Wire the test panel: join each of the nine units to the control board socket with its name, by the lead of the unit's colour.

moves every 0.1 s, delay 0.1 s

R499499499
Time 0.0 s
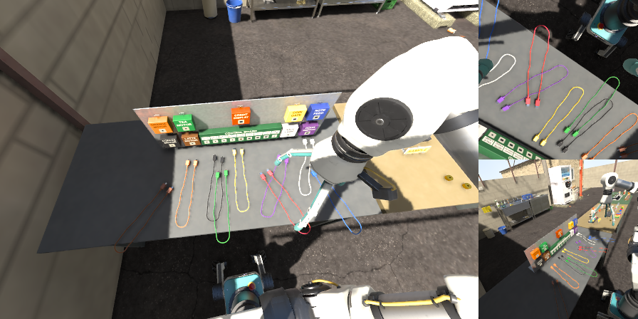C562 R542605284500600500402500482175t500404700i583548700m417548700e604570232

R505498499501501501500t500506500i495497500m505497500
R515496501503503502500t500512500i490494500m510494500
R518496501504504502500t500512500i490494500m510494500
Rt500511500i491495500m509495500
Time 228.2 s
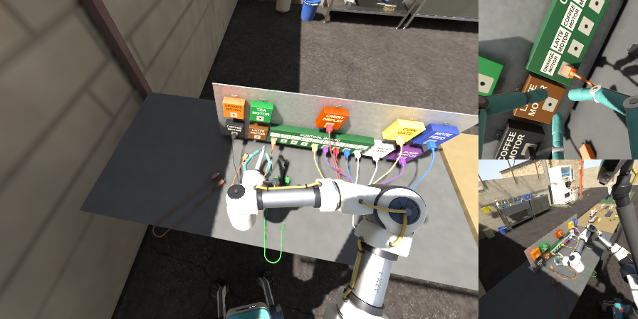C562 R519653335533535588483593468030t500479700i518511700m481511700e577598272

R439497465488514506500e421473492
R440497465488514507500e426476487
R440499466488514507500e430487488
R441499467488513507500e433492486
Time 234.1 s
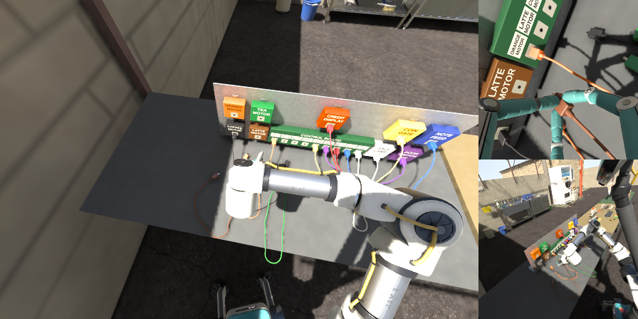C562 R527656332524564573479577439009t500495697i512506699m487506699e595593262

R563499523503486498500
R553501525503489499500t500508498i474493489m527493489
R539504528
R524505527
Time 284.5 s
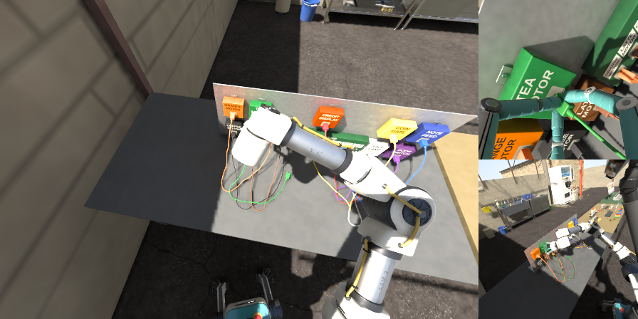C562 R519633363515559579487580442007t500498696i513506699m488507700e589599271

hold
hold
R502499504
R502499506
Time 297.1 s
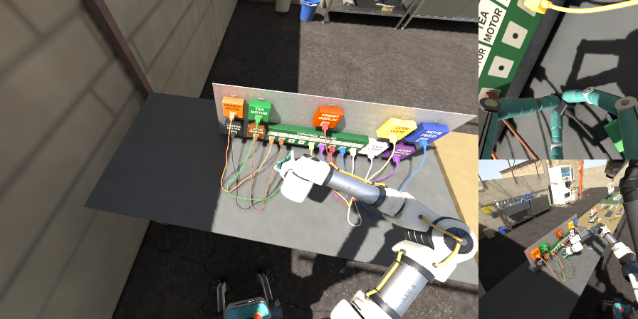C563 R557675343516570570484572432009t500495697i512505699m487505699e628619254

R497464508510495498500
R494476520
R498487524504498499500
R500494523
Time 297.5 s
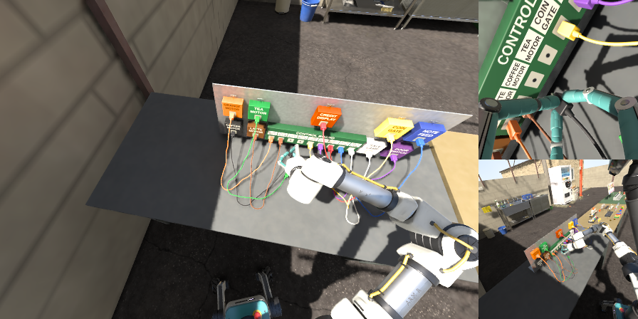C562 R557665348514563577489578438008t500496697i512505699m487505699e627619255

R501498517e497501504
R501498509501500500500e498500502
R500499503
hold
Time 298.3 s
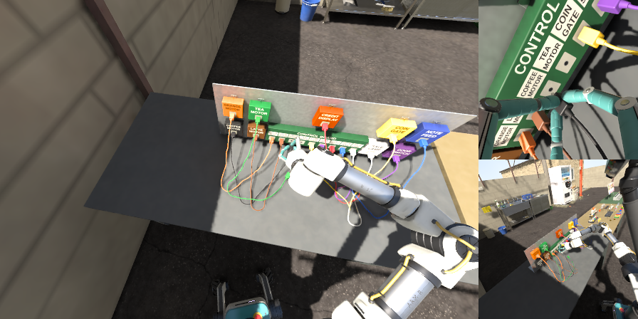C562 R558663352513561578489579440008t500496697i512505699m487505699e627617253

R500501502502501497500
R500501503502501497500
R500501504
R500499505501500499500
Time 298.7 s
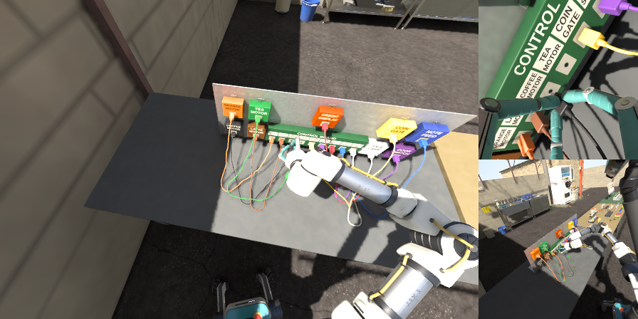C562 R558664353516560579491580441008t500496697i512505699m487505699e626617254

R500499505
R500499504
R501499504
R501498504
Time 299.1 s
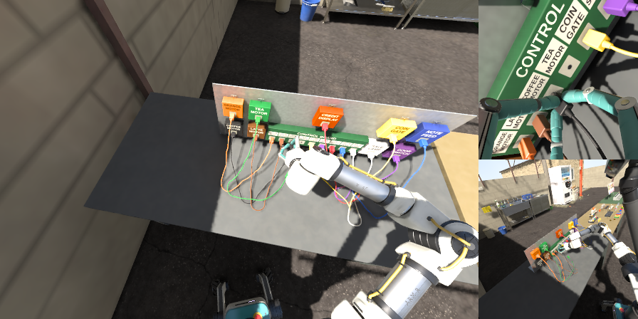C562 R558664355516559579491580441008t500496697i512505699m487505699e626617255

R501499505
R501499504
hold
hold
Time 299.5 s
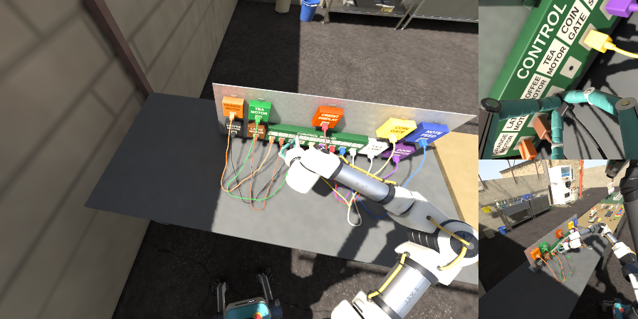C562 R559664356516560579491580441008t500497696i512506700m487506699e626617256

R502499504
R502499507
R502499508
R502499508t500509497i475487489
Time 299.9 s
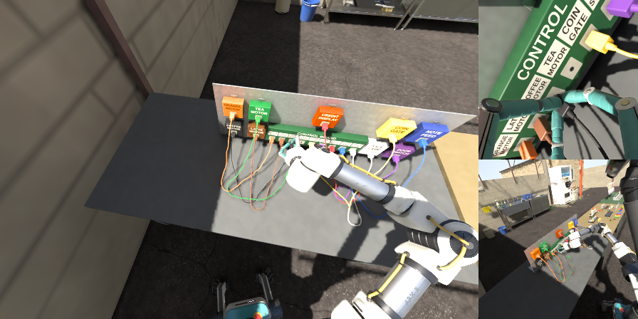C562 R559664357516560579491580441006t500499696i512506699m487507699e626618256

hold
R502500506
hold
hold
Rt500506498i475488489
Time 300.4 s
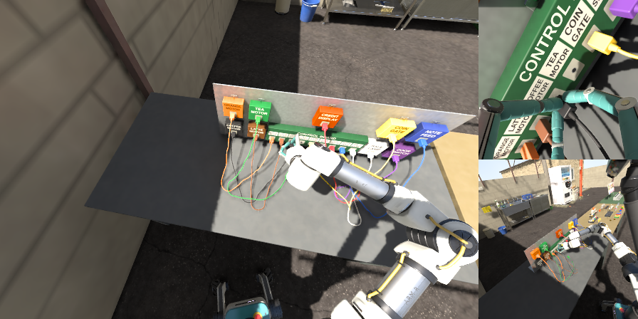C562 R559664358516560579491580441006t500500695i512506699m487507699e626618256

hold
R501500503t500503499i487494495m512493495
R501499501t500501500i500500501m501500500
R500498500t500499500i501500500m499501500
R499497498t500498500i501501500m499501500
Rt500496500i501501499m499501499
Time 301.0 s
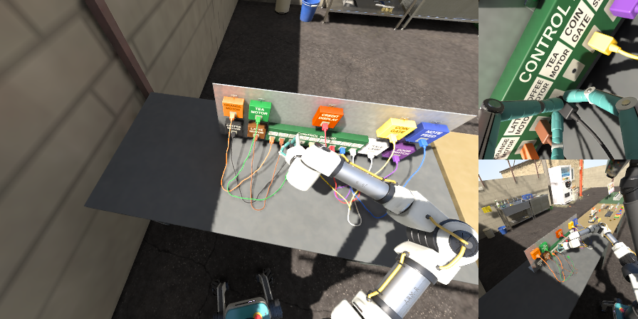C562 R559664357516559579491580441009t500500695i514507700m485508700e626618256

Rt500496501i502501500m499501500
R498499495503500500500t500486502i506504500m494504500
R497503490507500499500t500485503
R497507485512500498500t500487503i503503500m497503500
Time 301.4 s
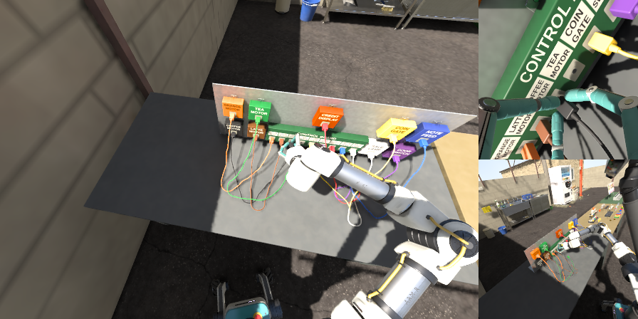C562 R559663356516558580491581442022t500489697i518509700m481510700e626618255

R496509481515499498500t500493502m501500500e508509494
R496509481515499498500m502499500e507509495
R496508482514499499500m502499500e506508496
R497505487511500499500t500499500
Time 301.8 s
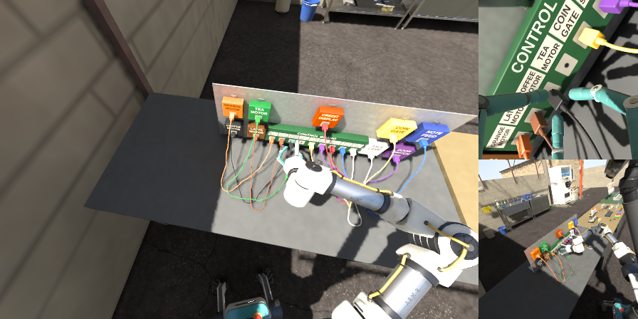C562 R558665351516544588493590456030t500479699i519511700m481510699e628620253

R498503491
Rm500501500
hold
hold
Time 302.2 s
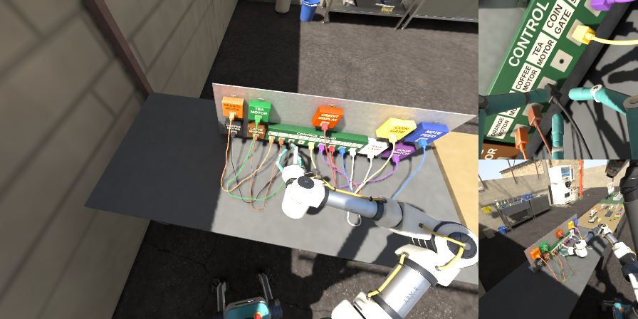C562 R557667349516538591494593463030t500478699i519511700m482510699e628621254

R499501499506500499500t500502500i497498500m502499500
R499503499512500498500t500505500i495497500m504497500
R499506498516500497500i495497500
R499505498517500497500t500505500i495497500m504498500
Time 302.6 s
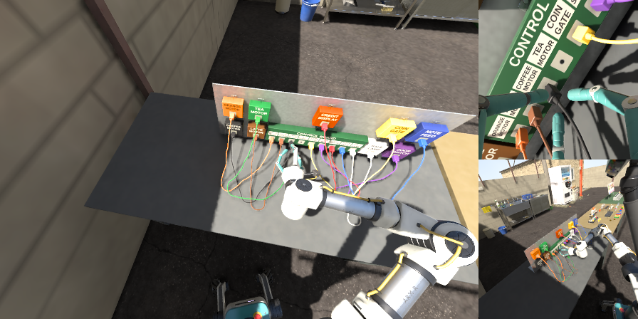C562 R558667350517530594495595470023t500482699i516509700m484509699e628624255

R499503498513500498500t500505500i495497500m504498500
Rt500505500i495497500m504498500
R499499499t500505500i495497500m504498500
Rt500505500i495497500m504498500
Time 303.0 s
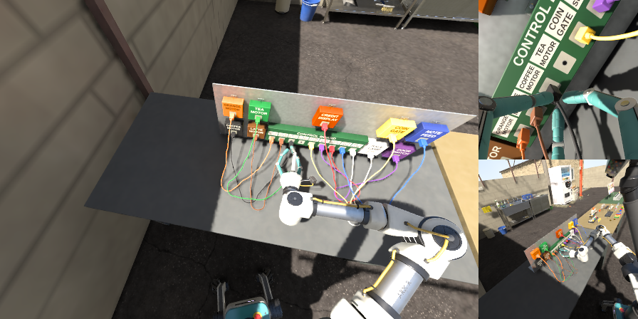C562 R557668349517518597497598483012t500487699i510506700m488507699e627626257

R500498500t500505500i495497500m504498500
Rt500505500i495497500m504497500
R500497501t500499500i499499499m504497500
R499495501t500503499i495497498m504497499
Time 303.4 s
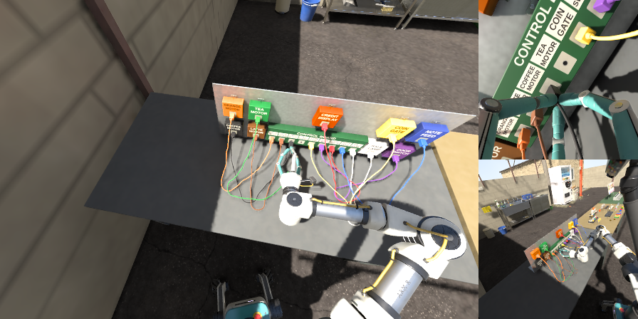C562 R558668350517517597497599483004t500492700i506504700m491506700e627626257

R499494502t500508497i489494495m510494496
R499493502t500513495i484491493m515491493
Rt500513495i483490492m516490492
hold
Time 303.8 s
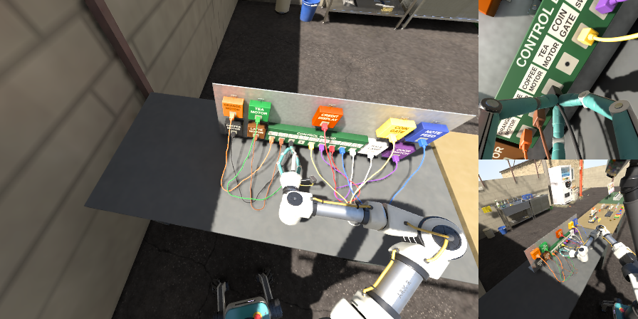C562 R557667350517517597497599483002t500494699i505504700m492505700e627626257

R500497501
Rm516490493
hold
hold
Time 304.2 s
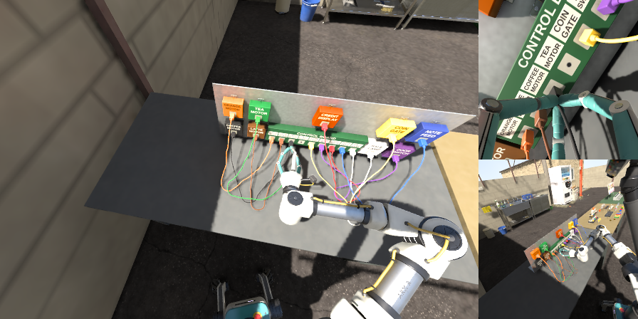C562 R557666350517517597497599483001t500494699i505503699m492505700e627626257

R500498504
R501498506
R502498509
R503499511
R504499513
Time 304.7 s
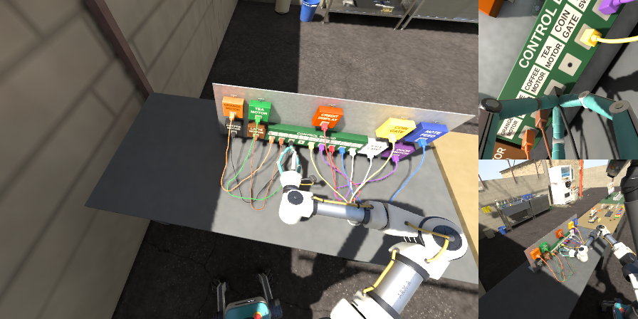C562 R558666351517517597497599483001t500495698i505504699m492506700e628626257

R504499514e501500500
R504499516e499499501
R504500515
R503500515
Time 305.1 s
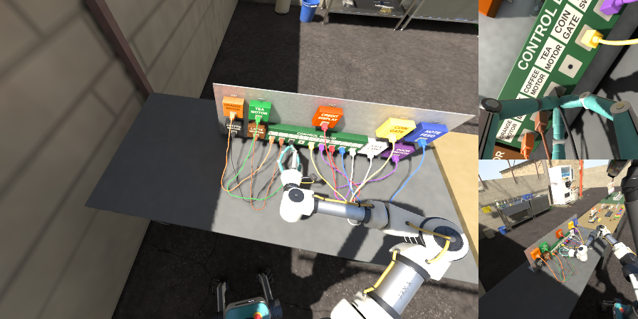C562 R558666353517517597497598483001t500496697i504505698m492506699e628626258

hold
hold
R501500509i485489494m516489494
R500499504t500503499i491493496m510493496
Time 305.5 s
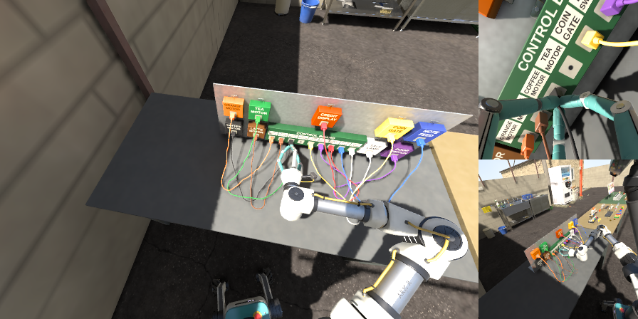C562 R559667354517517597497598483001t500496697i504505698m492506699e628626259

R499498501t500492501i504500500m499499499
R499498500t500484502i513506501m491504501
R499497499t500483502i514507501m489505501
R499495498499500500500t500490501i513507501m488506502
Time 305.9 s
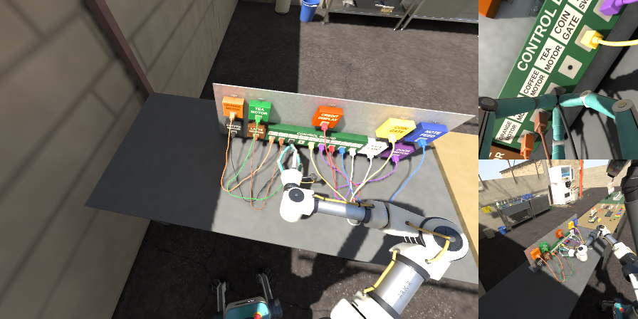C562 R558666352517517597497599483015t500484699i512507699m490507698e628626257

R498488494496501501500i504502500
R496480489491503502500t500501500m499501500
R496474481486505504500t500501500e498478496
R496473474482506505500m502499500
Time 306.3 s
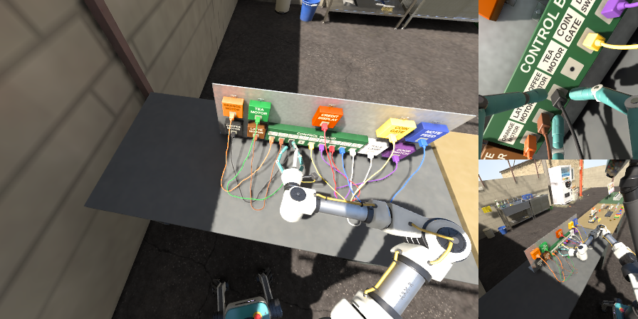C562 R558663350519523596495597478032t500479699i519511699m480512700e627622255

R497478467480507506500
R499485462479507506500
R499492460478507506500
R501497460478507506500
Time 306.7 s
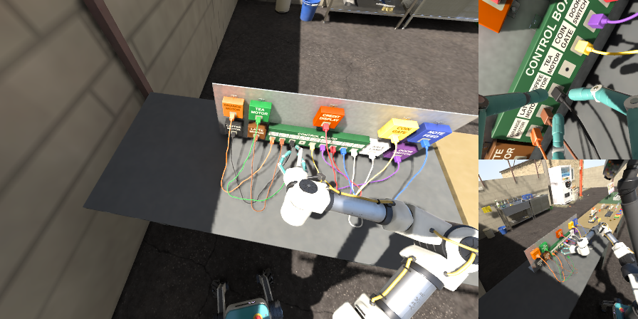C562 R558657338523545586486589457030t500479699i519511699m482511700e627614252

R501500461478508506500
R502505463480507506500e500495497
R501517470485506504500
R502530478490503503500
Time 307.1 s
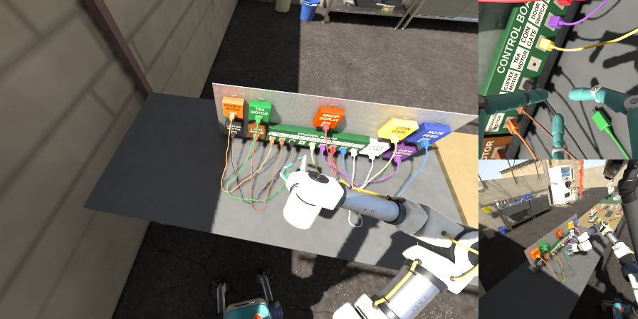C562 R559659324526566571476575439030t500479699i519511699m482511700e626612252

R502539488495502501500
R501539496
R498529500
R494519502
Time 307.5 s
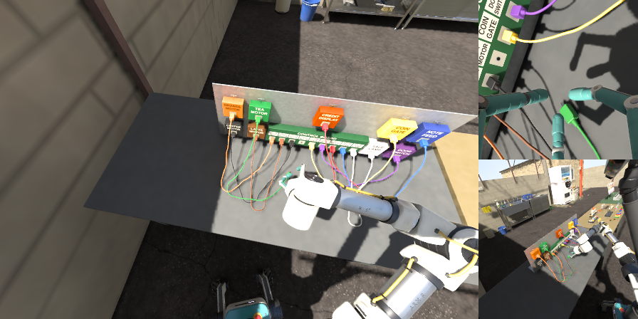C562 R560672321527571566474571435030t500479699i519511699m482511700e627617254

R488509504
R484504506e487496512
R484500506
R486499505
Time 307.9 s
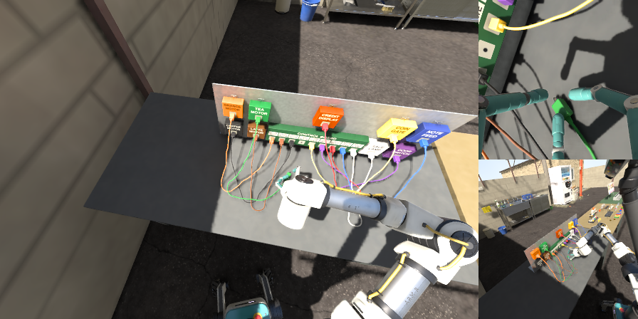C562 R557676322527571566474571435030t500479699i519511699m482511700e624617256

hold
hold
hold
hold
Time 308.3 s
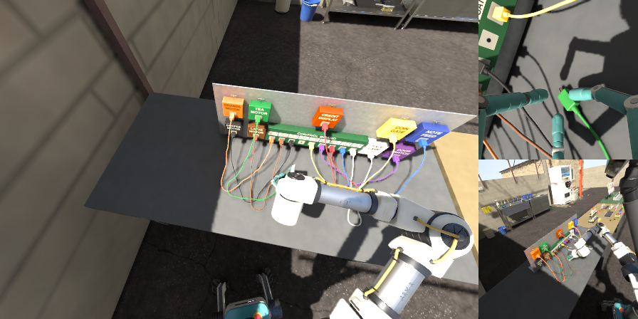C562 R554677324527571566474571435030t500479699i519511699m482511700e621616259

hold
R500500501500507500500
R500502502500513500500
R500505503500515500500
R499508502500513500500
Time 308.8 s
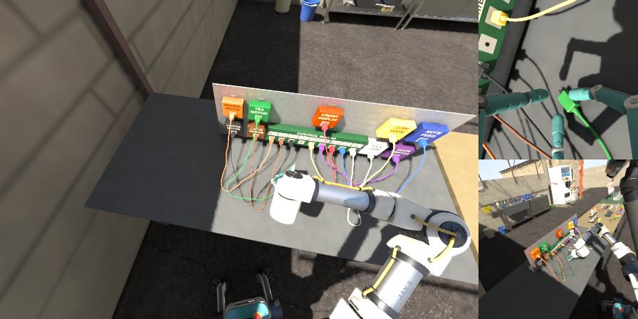C562 R554677325532571563468571437030t500479699i519511699m482511700e617615263

R500510501500508500500
R500511501
R500508500
hold
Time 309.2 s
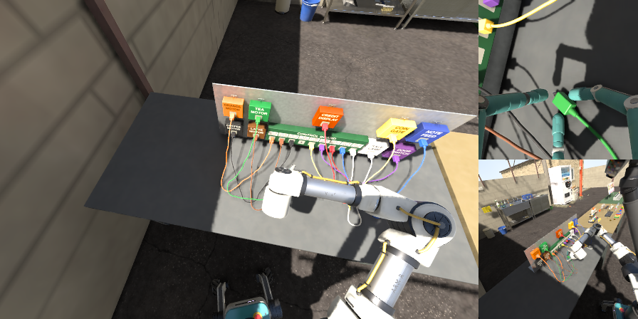C562 R555680325537571560462570440030t500479699i519511699m482511700e614616265

hold
Ri500502501
Rm499503500
hold
Rt500504500i496500500m504500500
Ri496500501
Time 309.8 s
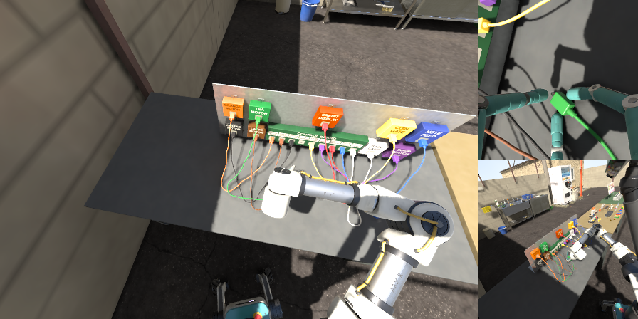C562 R555681325538571560462571440027t500480699i518508699m482509699e614616266

Rt500504500
Rt500504501i496500501m503500501
Rt500504500i495499500m504499501
Rt500505500i499501500m500501500
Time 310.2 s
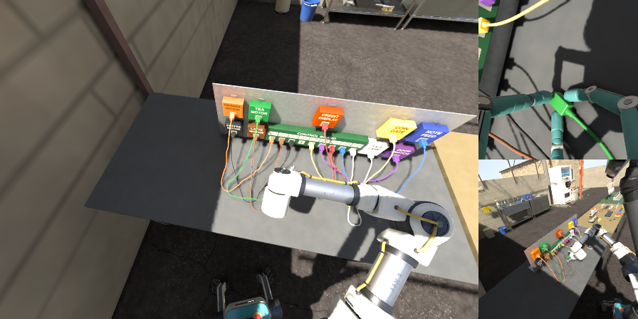C562 R555681325538571560462571440017t500486700i514506700m486507700e614616266

Rt500506500
Rt500505500
Rt500501500i498501500m502501500
Rt500507497i489495497m511496497
hold
Rt500508497i488495496m511495497
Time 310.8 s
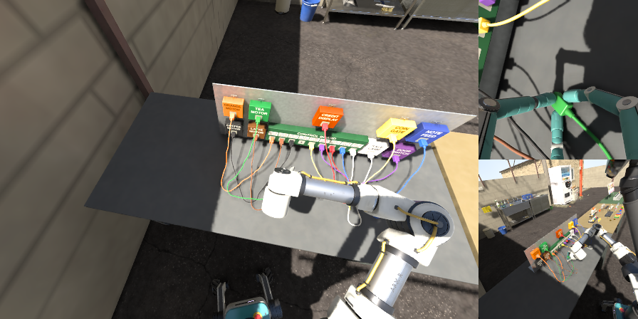C562 R555681325538571560462571440012t500492699i513505699m486506699e614616266

R499499499t500508497i487495495m512495496
Rt500509497i486494495m513494496
Rt500510496i485493494m515494494
Rt500511496i483492494m516493494
R500495498t500511496i482492493m517492494
R503489495t500512496i480491492m519491493
R507479492501499500500t500512495i479490491m520491492e511493488
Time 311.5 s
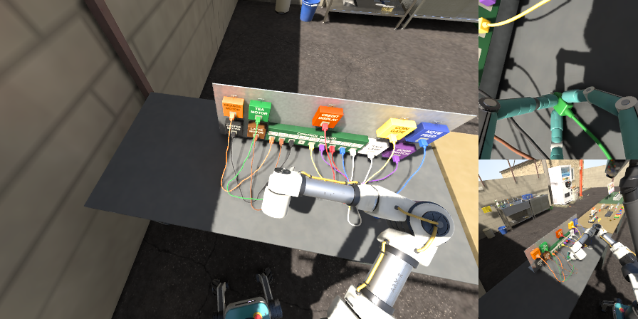C562 R555681325538571560462571440010t500494698i512505699m487506699e615616265

R511469488502496499500t500511496i477489491m522490491
R514463492503491499500t500512495i476488489m524489490
R515463503504486498500
R517469519505483498500
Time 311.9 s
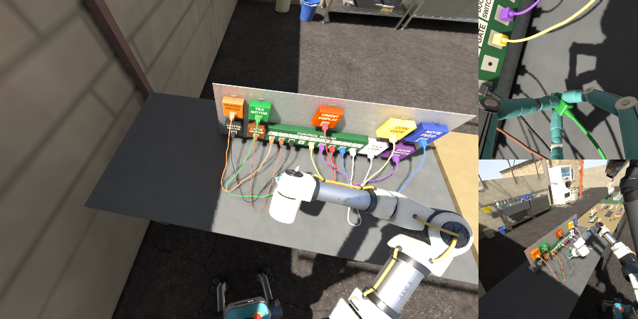C562 R559670323533569565468573439009t500495697i512505699m487506699e622614258

R519479532506481497500
R520487540506480497500t500511496i475489489m525489490
R521492542506481498500
R518494540505484498500
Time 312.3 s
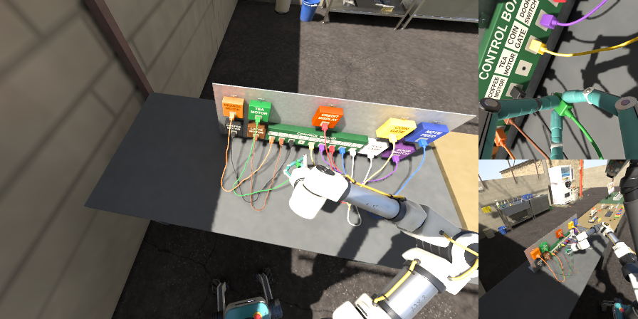C562 R565665336519564574484577438008t500495697i512505699m487505699e633620248

R514495537e510511490
R509496531
R505497525
R502498516i474490489m525490490
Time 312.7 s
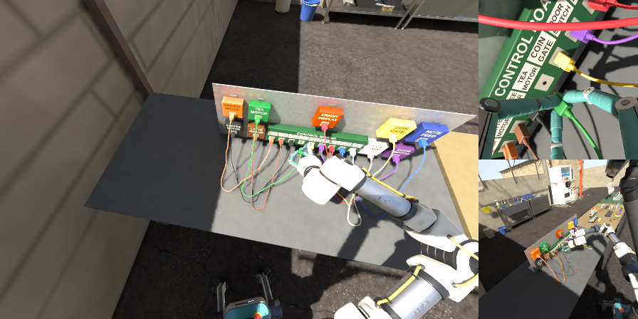C562 R568663348514562577490579439008t500495697i512505699m487505699e635623246

R501498508
hold
hold
R499499499t500510497m526491489
hold
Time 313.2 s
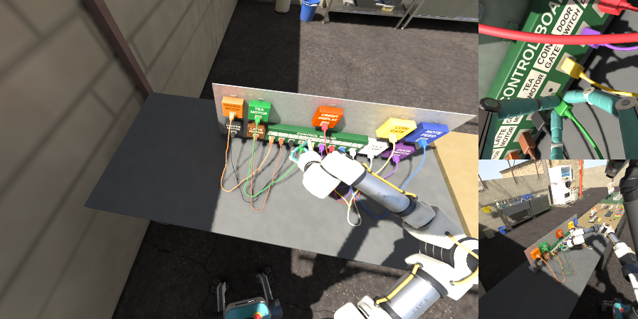C562 R569663350514562578490579439008t500495697i512505699m487506699e634623247

hold
hold
R500500500501499500500
R501501501502498500500i474491489m526491490
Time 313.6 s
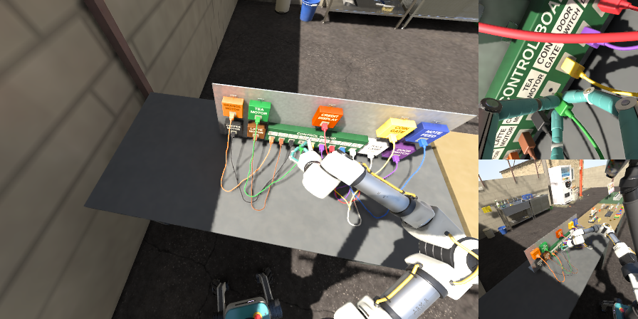C562 R569663350514561578490579439008t500496697i512505699m487506699e634623247

R501502503
R501500504
R501499505
R501498505
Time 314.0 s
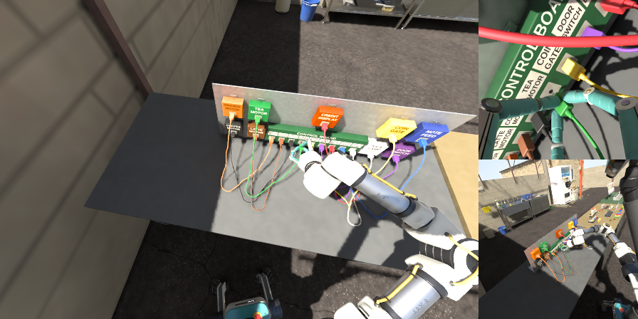C562 R569664352512560579491580440008t500496697i512506699m487506699e635624246

R501498504
R500498504501500500500
R500498504t500508497i474491489m526492489
R500499504
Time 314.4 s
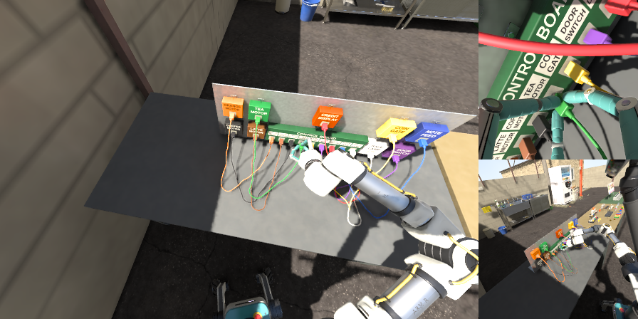C562 R569664353512560579491580441008t500497697i512507699m487507699e635624247

R501499504
Rt500506498m526490489
hold
hold
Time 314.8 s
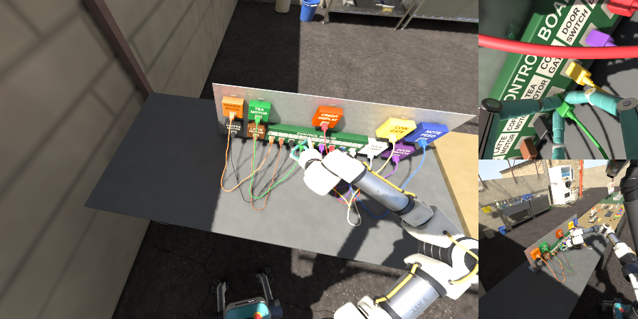C562 R570664354512560579491580441008t500497697i512507699m487508699e635624247

R501499504
R501499506i473490488
R502499507
R502499508
Rt500504499
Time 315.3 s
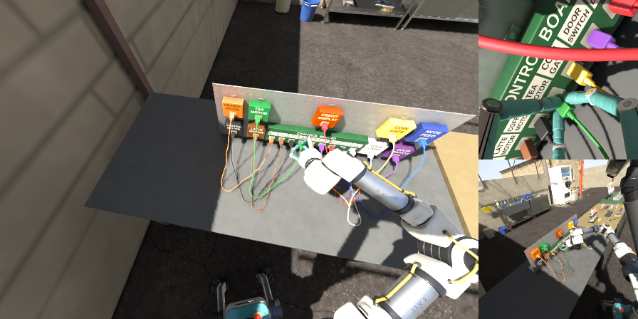C562 R570664355512560579491580441009t500498696i512509699m487509699e635624247

Rt500503499m527489489
hold
Rt500502500
hold
hold
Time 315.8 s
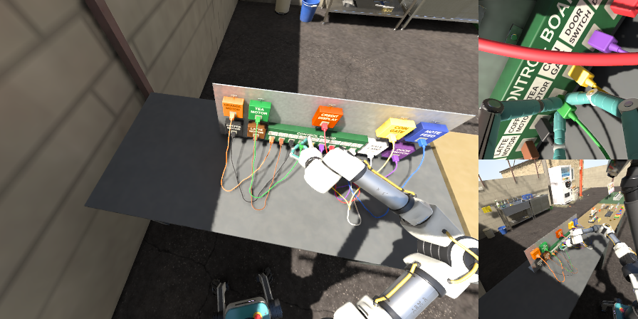C562 R570664356512560579491580440009t500499696i512510699m487510699e635624248

R501499503t500501499i486494495m514494495
R500499501t500500499i500500501m500500501
R499499500t500499500i501500500m499500500
R499499499t500498501i501500500m499501500
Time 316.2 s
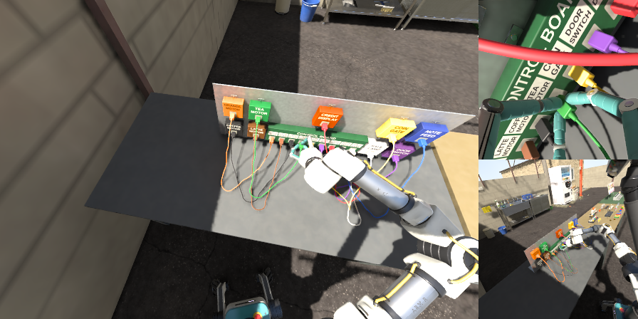C562 R570664355512560579491580441011t500499696i513510700m485511700e635624247

R498498497t500497500i501501499m499501499
R498498496t500496500i502501499m499501499
R498501492505500499500t500485502i507503500m494503500
R497505488510501498500t500485502m494502500
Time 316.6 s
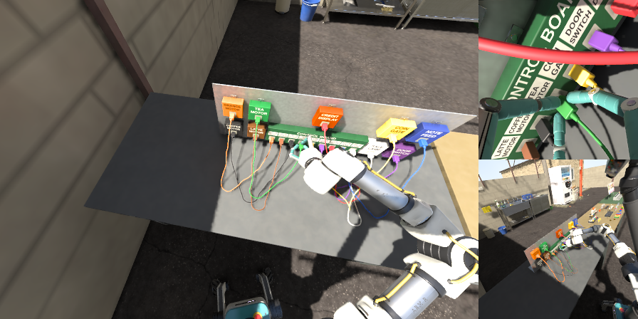C562 R570664355512560579491580441016t500495696i515511699m484512699e635624247

R496509483514501497500t500488502i504500500m496500500
R495510482516501497500t500495501i500499500m500499500e507509493
R495509482515501498500t500497501i499499500m503498500
R495507484513501498500i499499501
